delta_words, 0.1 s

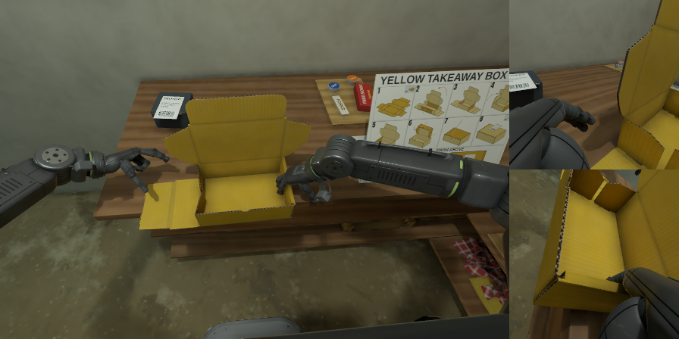R 115 571 342, 17 98 -6, -88 18 45, 81, tips 12 -11 103, 20 89 104, 5 89 105, -9 33 55, -18 33 50. L -258 507 368, 71 68 -19, -32 7 -95, 81, tips 12 11 103, 20 -89 104, 5 -90 106, -8 -33 56, -17 -32 51. Base. Head -5 53. Camera 1420, 0 80 60, 100 0 0

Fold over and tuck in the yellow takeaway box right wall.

R right 2 down 13 tipnear 3 tipright 2t500501500i500499500m498497501r500501502l501500500 L right 5 up 40 near 39 tipnear 3 tipleft 1 close 1t500500500i500500500m500499500r500500500l500500500 B500500500
